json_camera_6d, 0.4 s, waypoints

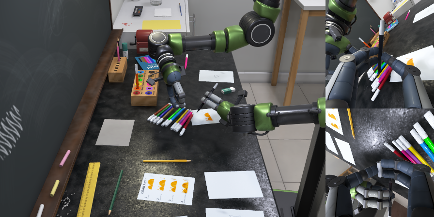R 62 -1 1195, 29 95 8, -18 -3 98, 3, tips 0 -10 129, 12 9 130, -12 10 130. L 151 -30 1224, -53 -40 75, 61 44 66, 2, tips 0 11 144, 12 -9 145, -12 -8 146. Base. Camera 734, -2 -84 -54
{"right": {"position": [0.062, -0.001, 1.195], "rotation": [-0.940, 0.298, -0.164, -0.180, -0.027, 0.983], "gripper": 0.003, "thumb": [0.000, -0.010, 0.129], "index": [0.012, 0.009, 0.130], "middle": [-0.012, 0.010, 0.130]}, "left": {"position": [0.151, -0.030, 1.224], "rotation": [0.595, -0.804, -0.010, 0.606, 0.441, 0.662], "gripper": 0.002, "thumb": [0.000, 0.011, 0.144], "index": [0.012, -0.009, 0.145], "middle": [-0.012, -0.008, 0.146]}, "base": [0.000, 0.000, 0.000]}

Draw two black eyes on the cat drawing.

{"right": {"position": [0.062, -0.001, 1.195], "rotation": [-0.940, 0.298, -0.164, -0.180, -0.027, 0.983], "gripper": 0.000, "thumb": [0.000, 0.002, 0.121], "index": [0.012, -0.001, 0.124], "middle": [-0.012, 0.000, 0.124]}, "left": {"position": [0.147, -0.029, 1.230], "rotation": [0.189, -0.953, -0.237, 0.745, -0.018, 0.667], "gripper": 0.000, "thumb": [0.000, -0.008, 0.134], "index": [0.012, 0.006, 0.138], "middle": [-0.012, 0.007, 0.138]}, "base": [0.000, 0.000, 0.000]}
